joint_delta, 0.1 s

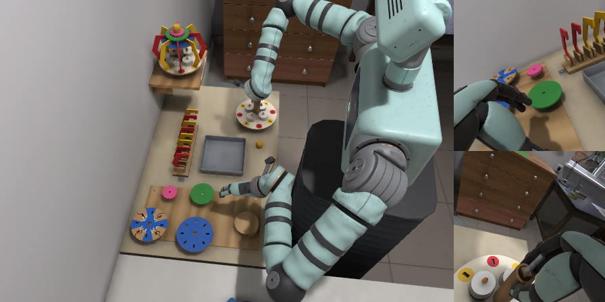R joints 84 50 -108 115 115 -118 -115, 368 -262 122, 22 -11 -97, -41 -91 1, 19, tips 13 22 105, 18 55 105, 3 53 106. L joints 29 50 -69 132 27 -102 146, 359 139 91, 20 -29 -94, -91 -41 -7, 72, tips 13 3 105, 18 -82 106, 4 -82 106. Torso joints 315. Base. Camera 243 674 1082, 15 -56 -81, -97 -25 0

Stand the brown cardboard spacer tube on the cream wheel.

R493498500497490504500485t500508498i499496499m500497499 L500500500500500500500501i500500500m500500500 B500500500
